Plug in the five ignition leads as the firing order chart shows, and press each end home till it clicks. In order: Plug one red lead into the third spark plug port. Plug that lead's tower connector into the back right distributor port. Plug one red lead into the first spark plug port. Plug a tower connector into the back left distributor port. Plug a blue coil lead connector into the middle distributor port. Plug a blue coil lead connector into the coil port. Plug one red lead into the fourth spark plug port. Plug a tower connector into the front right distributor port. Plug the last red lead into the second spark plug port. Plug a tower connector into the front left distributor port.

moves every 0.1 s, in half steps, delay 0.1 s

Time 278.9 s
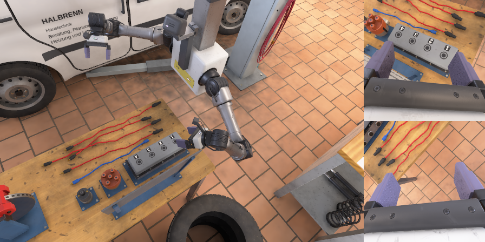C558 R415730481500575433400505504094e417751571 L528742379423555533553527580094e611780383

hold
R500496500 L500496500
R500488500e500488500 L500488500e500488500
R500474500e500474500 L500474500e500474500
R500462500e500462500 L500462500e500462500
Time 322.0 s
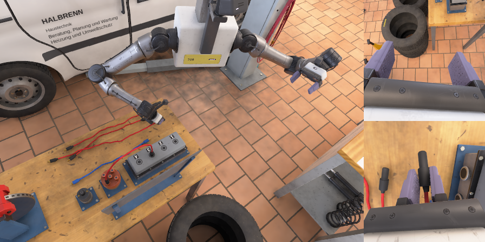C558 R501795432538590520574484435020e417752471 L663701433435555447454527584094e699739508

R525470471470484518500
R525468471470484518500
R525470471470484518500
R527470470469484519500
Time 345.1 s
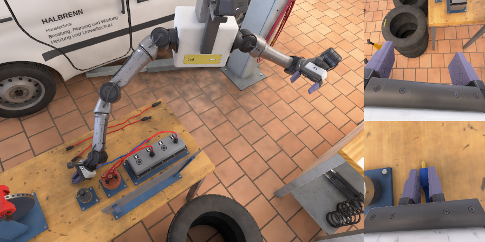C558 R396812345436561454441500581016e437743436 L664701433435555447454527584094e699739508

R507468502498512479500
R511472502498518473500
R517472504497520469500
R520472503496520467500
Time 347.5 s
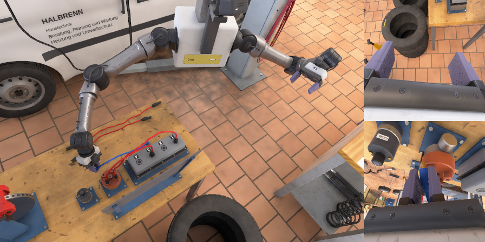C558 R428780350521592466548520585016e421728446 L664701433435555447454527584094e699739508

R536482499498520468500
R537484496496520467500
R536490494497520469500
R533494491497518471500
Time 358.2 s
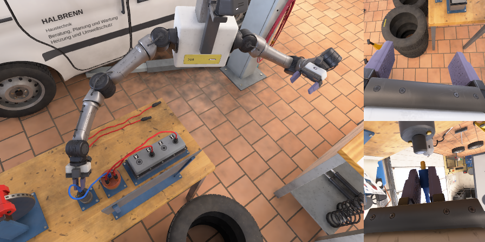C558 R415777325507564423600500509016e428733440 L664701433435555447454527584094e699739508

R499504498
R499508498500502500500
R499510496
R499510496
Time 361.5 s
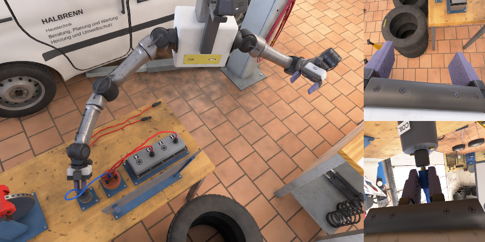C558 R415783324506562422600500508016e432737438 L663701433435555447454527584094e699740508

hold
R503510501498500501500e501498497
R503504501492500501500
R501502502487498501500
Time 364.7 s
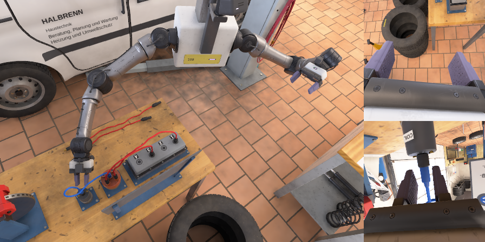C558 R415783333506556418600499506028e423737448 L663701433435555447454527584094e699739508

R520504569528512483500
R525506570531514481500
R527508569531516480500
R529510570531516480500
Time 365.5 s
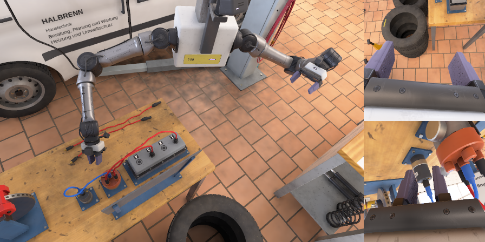C558 R426786362510583445595476480028e410725464 L664701433435555447454527584094e699739508

R532510567531514480500
R533512569531514481500
R535512568531514481500
R534510566531514480500
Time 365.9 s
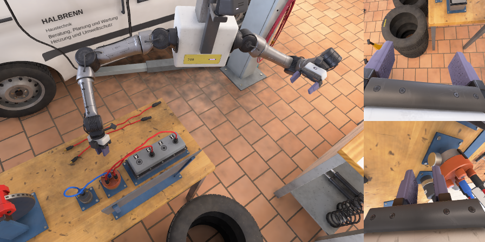C558 R432789376517591463588470465028e407722469 L664701433435555447454527584094e699739508

R534508566531514480500
R534508566531514480500
R535510568533514481500
R535510568533514481500
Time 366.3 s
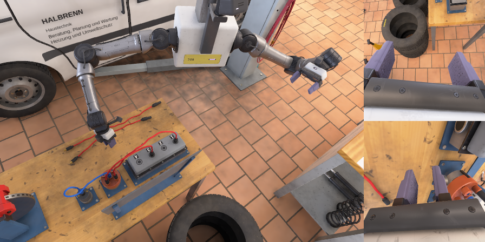C558 R439790390526594481579467449028e406719472 L664701433435555447454527584094e699739508

R534508566531514480500
R534508566531516480500
R534506566531516481500
R535506568531514481500
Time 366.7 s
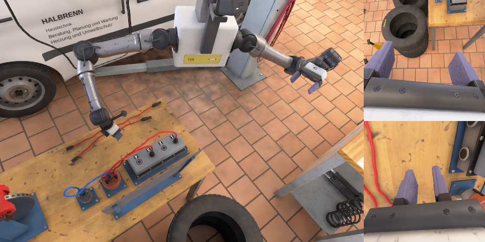C558 R446792404538592498568470433028e405717476 L664701433435555447454527584094e699739508

R535506568529514480500
R534508566529514480500
R534506564529514480500
R534506564531514481500
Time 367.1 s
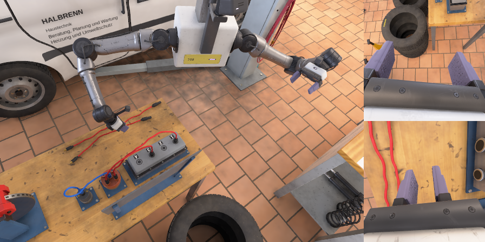C558 R453794418551585513557478421028e403715479 L664701433435555447454527584094e699739508

R534506566531514481500
R534506566531514480500
R533504562529514480500
R528504556526514484500
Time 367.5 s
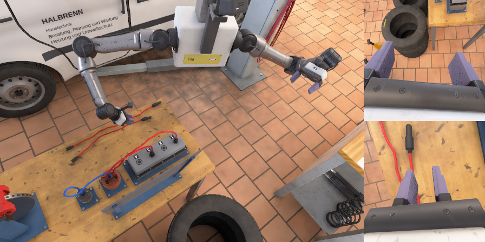C558 R460795432564573524546489412028e403714481 L664701433435555447454527584094e699739508

R525502548523512487500
R519502538517508489500
R515502527512504493500
R507500512507502495500
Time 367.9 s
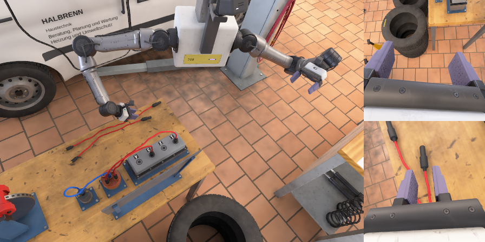C558 R465795441572563529539499408028e402713483 L664701433435555447454527584094e699739508

hold
hold
hold
R513516506500500500507
R528534513
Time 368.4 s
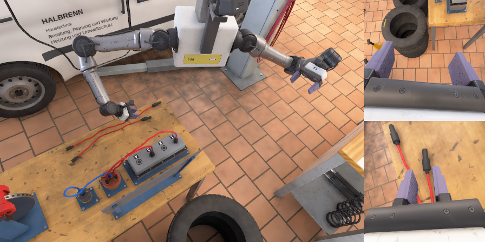C558 R466795442573561530538500407028e402714483 L664701433435555447454527584094e699739508

R543554518
R546566519
R538566515
R523556510
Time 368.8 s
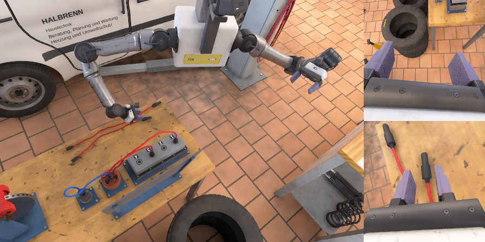C558 R473805445573561530538500407035e404721480 L664701433435555447454527584094e699739508

R510540505
R503524501
R500510500
hold
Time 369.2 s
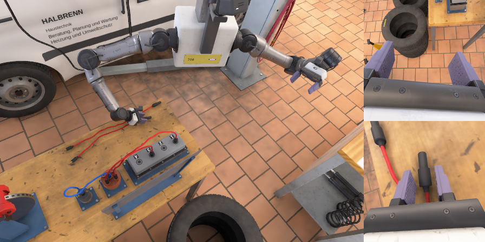C558 R476814447573561530538500407035e406728477 L664701433435555447454527584094e699739508

R500500500
hold
R500500500500500500465
hold
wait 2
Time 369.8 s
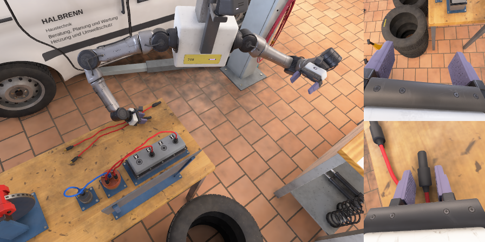C558 R476815447573561530538500407031e406728477 L664701433435555447454527584094e699739508

hold
hold
R502496499
R502480499
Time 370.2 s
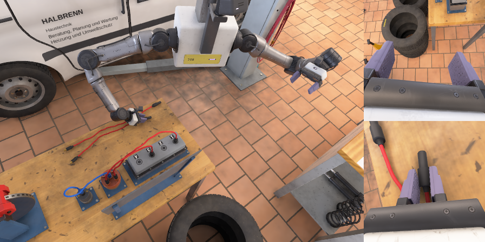C558 R476815447573561530538500407020e406728477 L664701433435555447454527584094e699739508

R500462496496498501500
R498458488490492506500
R498462477483488511500
R500464466476484516500
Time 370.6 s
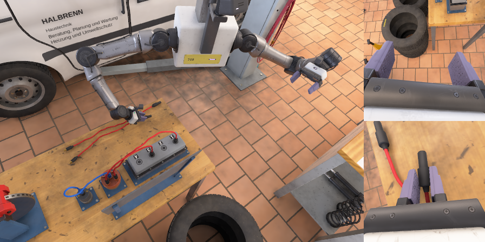C558 R476809446571564529540498408020e405724478 L663701433435555447454527584094e699739508

R499464458472480517500
R499466453472480517500
R498468451472480517500
R500470451470480518500
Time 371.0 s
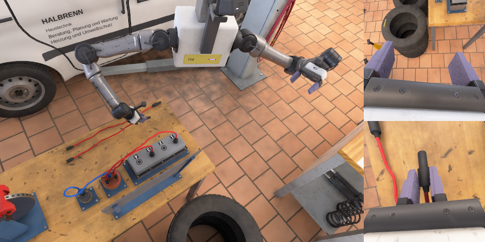C558 R476801438559576525552487416020e404721478 L664701433435555447454527584094e699739508

R499470449470480518500
R499470447470480518500
R499470447472480517500
R499472447472480517500
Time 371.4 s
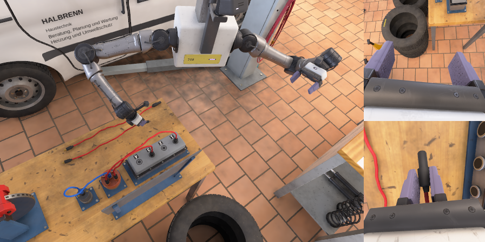C558 R476795427546588515566478429020e405721475 L664701433435555447454527584094e699739508

R499472447470482518500
R501472446470482518500
R501472446470480518500
R500470444470480518500
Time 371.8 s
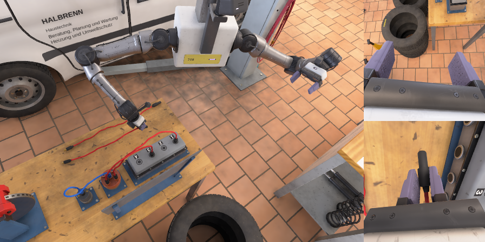C558 R476789416533594502578474444020e406722472 L663701433435555447454527584094e699739508

R499470447472480517500
R499472447472480517500
R500472444470480518500e510504477
R501472442470480518500e511502474
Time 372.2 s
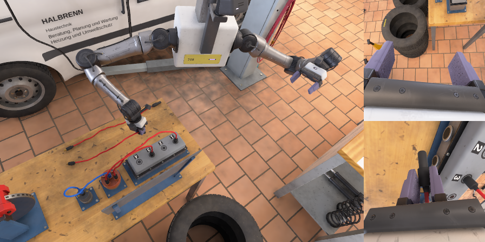C558 R476783404522597486589474461020e408723467 L664701433435555447454527584094e699739508

R501472442470480518500
R499476442470480518500
R500476444470482518500
R501478442470482518500
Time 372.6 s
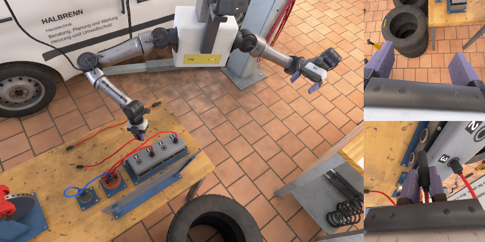C558 R476778392513594469596480480020e411724462 L664701433435555447454527584094e699739508

R502484439470480518500
R501492437470480518500
R502498439472480517500
R502504445474482516500
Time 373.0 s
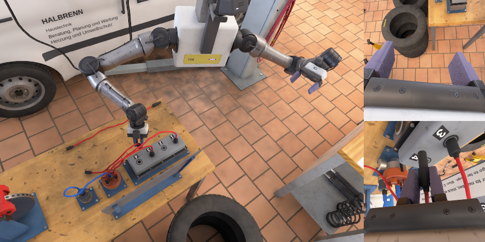C558 R476774380507587451599490497020e413727458 L664701433435555447454527584094e699739508

R503506454477486513500
R502510461486492508500
R502512467
R501508480
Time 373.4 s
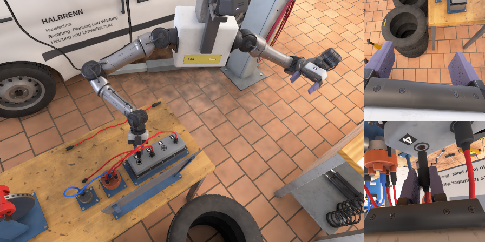C558 R477776370505579439600499508020e416730455 L664701433435555447454527584094e699739508

R502502493
hold
hold
R499504498499500503500
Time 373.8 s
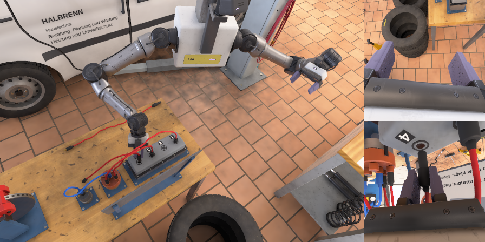C558 R477777367505579439600500508020e417731453 L664701433435555447454527584094e699739508

R497510497
R497514499
R500514500
R501514502
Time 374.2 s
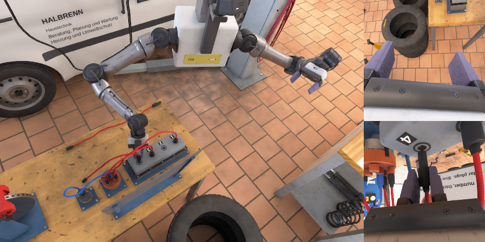C558 R477778367505579438600501508020e418732453 L664701433435555447454527584094e699739508

R500516500e501498497
R500524500
R500532500501500502500
R500536500
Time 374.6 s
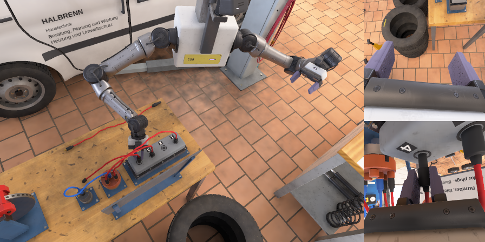C558 R477782367505579439600500508020e418733453 L664701433435555447454527584094e699739509

R500536500
R498532501
R499530503
hold
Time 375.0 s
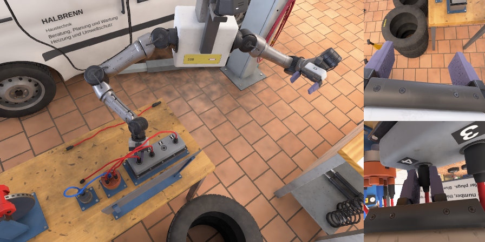C558 R477787366505578438600501509020e419735453 L663701433435555447454527584094e698740508

hold
R498510501
R499504503
R499502503
